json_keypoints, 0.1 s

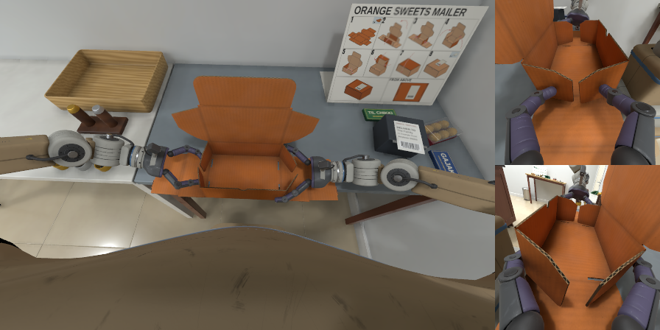R 311 -78 843, 6 97 -24, 99 -1 17, 126, tips 0 -82 140, 0 88 137. L 310 160 846, 1 -91 -40, -100 -1 1, 66, tips 0 42 142, 0 -41 142. Base. Head 3 63. Camera 84 3 1338, 45 2 -89, 4 -100 0
{"right": {"points": [304.5, -194.5, 871.6, 239.0, -77.1, 830.7, 383.1, -79.3, 854.9], "thumb": [0.0, -82.1, 139.8], "index": [0.0, 88.4, 136.9]}, "left": {"points": [308.9, 270.2, 894.6, 267.1, 159.9, 846.4, 352.9, 161.0, 845.8], "thumb": [0.0, 41.5, 142.0], "index": [0.0, -40.9, 142.4]}, "base": [0.0, 0.0, 0.000], "head": [0.044, 1.103]}

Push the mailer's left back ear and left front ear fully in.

{"right": {"points": [304.4, -192.8, 870.7, 239.0, -75.4, 830.1, 383.0, -77.5, 854.4], "thumb": [0.0, -73.3, 143.6], "index": [0.0, 75.6, 143.5]}, "left": {"points": [308.8, 255.5, 895.1, 266.5, 145.3, 847.0, 352.8, 146.2, 846.5], "thumb": [0.0, 41.1, 142.0], "index": [0.0, -41.4, 142.2]}}
